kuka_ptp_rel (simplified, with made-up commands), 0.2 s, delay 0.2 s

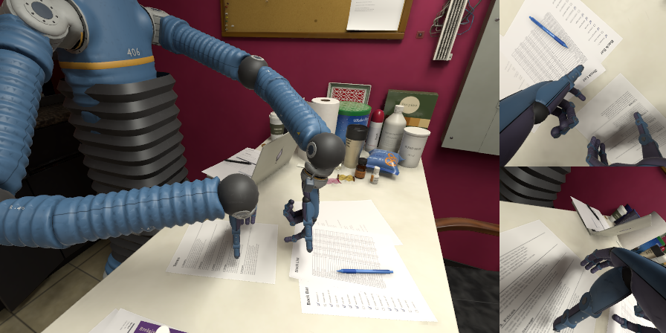R joints 30 45 -39 96 89 -82 -74, 619 -287 37, -1 2 -100, -23 97 2, 111, tips 15 -21 141, 23 104 142, 6 106 142, -10 106 137. L joints 73 -8 -93 44 -88 83 -116, 709 -255 86, -77 -18 -62, -60 -14 79, 0, tips 74 -115 83, 23 -100 142, 5 -26 77, -8 -23 72. Torso joints 464. Camera 835 -777 539, -32 83 -47, 94 35 -1

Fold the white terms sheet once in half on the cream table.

R: PTP_REL {A1 -0.31, A2 -0.27, A3 -0.17, A4 -0.58, A5 -0.29, A6 0.38, A7 -0.57}
L: PTP_REL {A1 -0.39, A2 -0.62, A3 -0.15, A4 -0.96, A5 -0.11, A6 -0.31, A7 -0.34}
